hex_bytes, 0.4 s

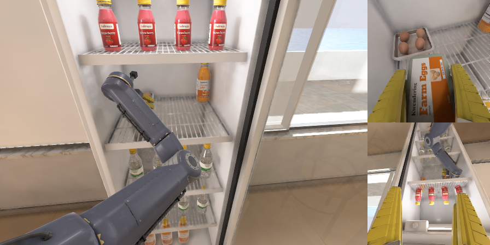R 19 -129 258, 0 77 64, -99 -7 9, 110. L -210 325 738, 6 61 79, 100 0 -7, 94. Camera 394, 0 50 87, 100 0 0

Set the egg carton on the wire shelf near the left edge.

80080080080080080000273E65778398F8146D8384
